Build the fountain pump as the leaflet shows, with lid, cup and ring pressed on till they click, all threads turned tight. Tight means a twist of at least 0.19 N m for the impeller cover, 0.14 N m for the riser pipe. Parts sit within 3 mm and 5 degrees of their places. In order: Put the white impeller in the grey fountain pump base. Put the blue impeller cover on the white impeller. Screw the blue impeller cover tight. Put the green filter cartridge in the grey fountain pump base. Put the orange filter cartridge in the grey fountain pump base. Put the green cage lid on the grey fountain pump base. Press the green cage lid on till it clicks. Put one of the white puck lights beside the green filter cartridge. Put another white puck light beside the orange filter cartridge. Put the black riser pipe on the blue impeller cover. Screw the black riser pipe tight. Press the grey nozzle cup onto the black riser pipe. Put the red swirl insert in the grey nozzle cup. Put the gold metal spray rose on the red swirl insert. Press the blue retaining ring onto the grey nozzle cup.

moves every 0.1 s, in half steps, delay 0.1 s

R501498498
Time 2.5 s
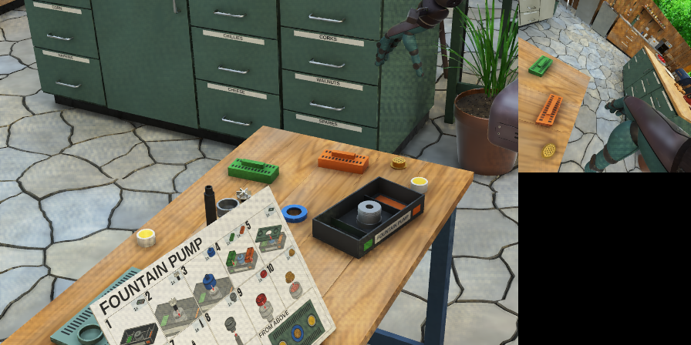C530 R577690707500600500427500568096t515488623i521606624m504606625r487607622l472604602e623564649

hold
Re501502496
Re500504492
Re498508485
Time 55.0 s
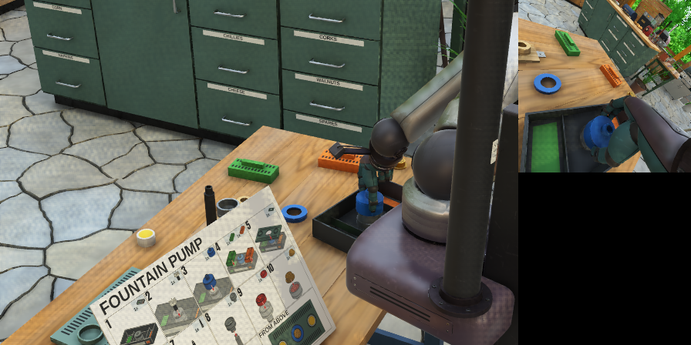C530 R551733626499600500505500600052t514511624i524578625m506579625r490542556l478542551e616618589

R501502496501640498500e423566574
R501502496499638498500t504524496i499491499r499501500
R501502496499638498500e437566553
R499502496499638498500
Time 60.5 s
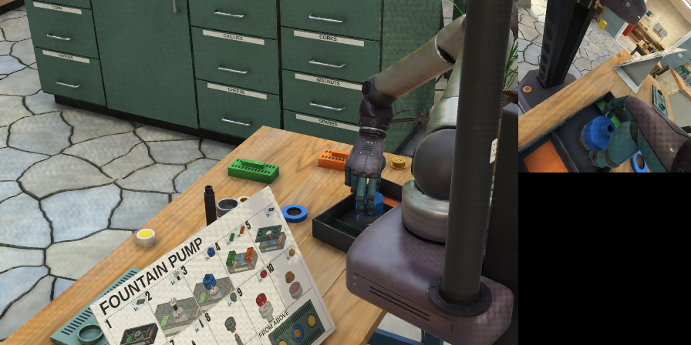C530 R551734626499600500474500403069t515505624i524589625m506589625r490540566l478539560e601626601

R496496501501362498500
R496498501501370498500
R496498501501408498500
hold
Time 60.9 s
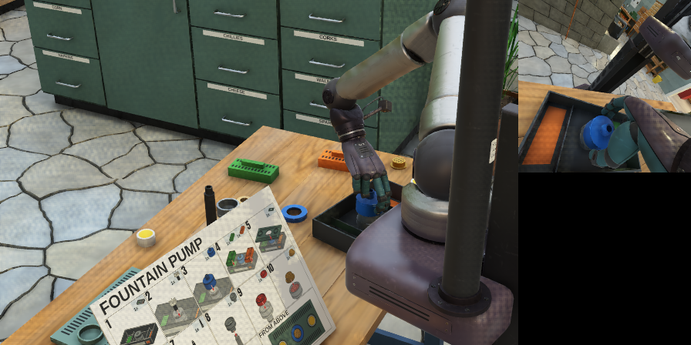C530 R551733626499600500550500413069t515505624i524589625m506589625r490540566l478539560e587625606

R498498499500484500500
R500498500500496500500
hold
hold
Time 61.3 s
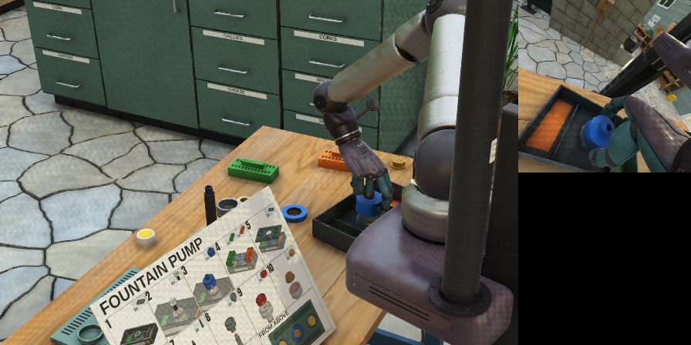C530 R551733626500600500561500421069t515505624i524589625m506589625r490540566l478539560e584624606

hold
Rt500507500i499494500m500495500
hold
Ri500494500m500495500
Rt500505500i500495500m500495500
Rt499505500i500495500m500495500
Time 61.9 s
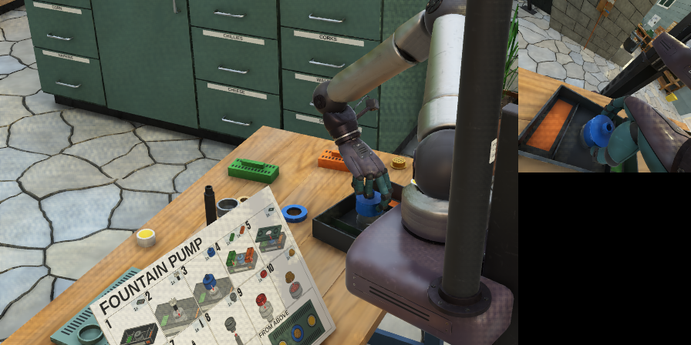C530 R551733626500600500561500421057t516511624i524583625m506584625r490540566l478539560e584624606

Rt499500500i500499500m500499500
Rt500513499i499494500m500494499r500500499l501500499
Rt502527495i499487498m500488497r500500497l501500497
Rt503537491i499482497m500483495
Rt503535491i499482497r500500497
Rt503536491i498480497m500481496r500500497l501500498
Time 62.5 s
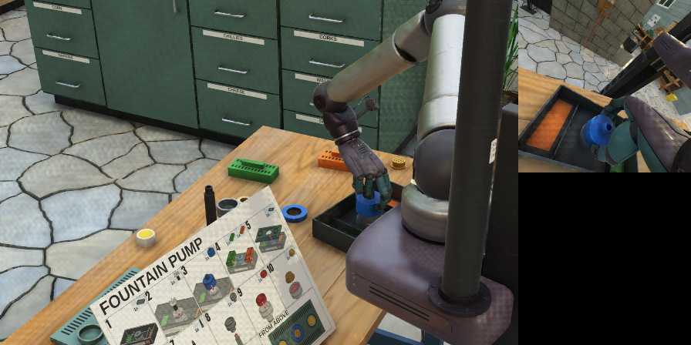C530 R551733626500600500561500421052t515515624i524581625m506581625r490540563l479539557e584624606

Rt503536490l501500498
Rr500500497l500500498
Rm500482495r500501497l500500498
hold
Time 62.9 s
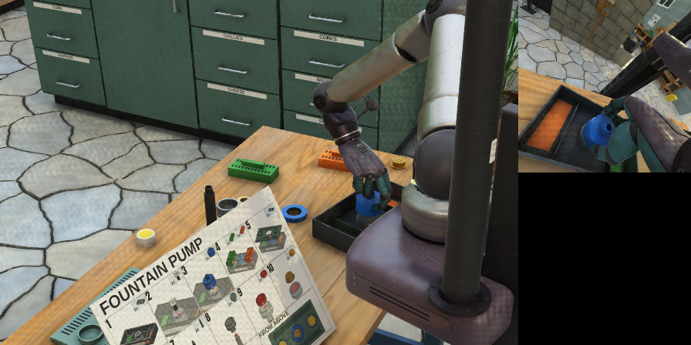C530 R551733626500600500561500421052t515514624i524581625m506581625r490540560l479540555e584624606

Rr500501497l500501498
Rr500497503l502498503
Rl502499503
hold
Rr500497503l502498503
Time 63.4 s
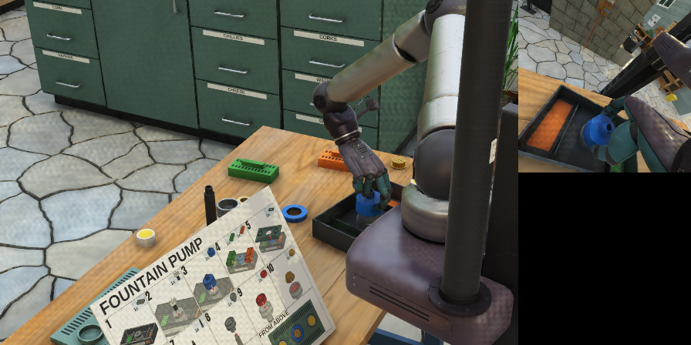C530 R551733626500600500561500421052t515515624i524581625m506581625r490538561l480538556e584624606

Rr500497503
Rl502498503
Rr500497503l502499503
hold
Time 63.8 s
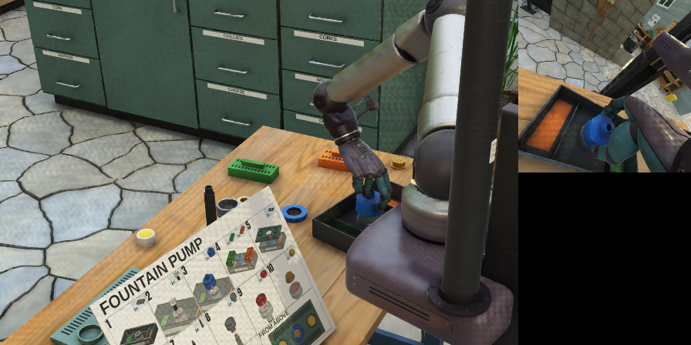C530 R551733626500600500561500421052t515515624i524581625m506581625r491535565l481535559e584624606

hold
hold
R501502498500544500500e525516501
R501504498500586500500
R501504498500620500500
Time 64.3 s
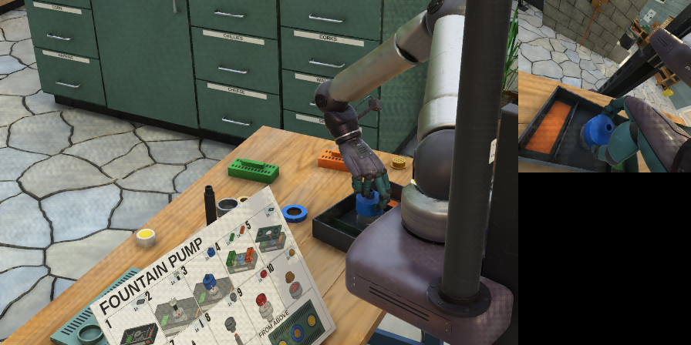C530 R551733626500600500551500414051t515515624i524581625m506581625r491533567l481535561e585625606

R501504498499630502500
R501504498499634502500
R501504498499636502500
R499504498499636502500
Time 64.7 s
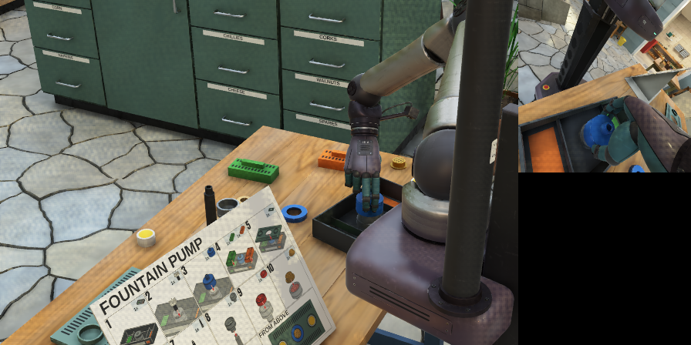C530 R551733626500600500479500402051t515515624i524581625m506581625r491533567l481535561e596626604

R499504498499636502500
R499504498499636502500
R499504498499636502500
R499504498500636500500
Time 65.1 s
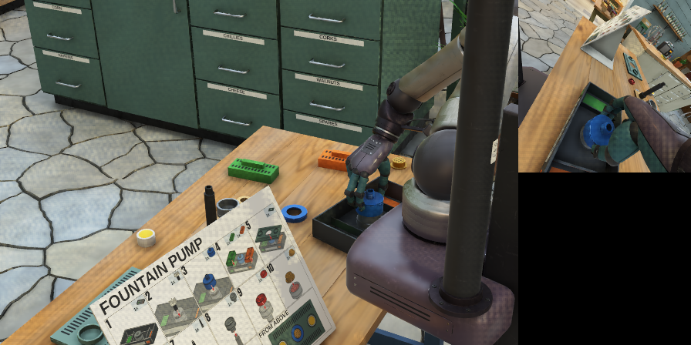C530 R551734626500600500416500446051t515514624i524580625m507581625r491533567l481535561e609622595

R499504498500636500500
R498504499500636500500
R498504499501636502500
R498504499501636502500
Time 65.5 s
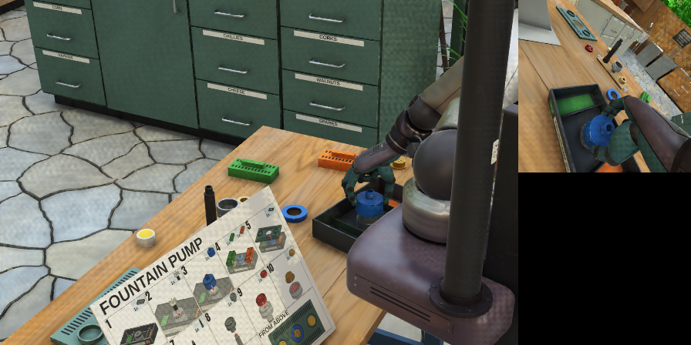C530 R551734626500600500402500521051t515513624i524580625m507580625r491533567l481535561e617614586

R501504498502636501500
R501504498500636500500
R501504498500636500500e480526536
R501504498500636500500e466540555
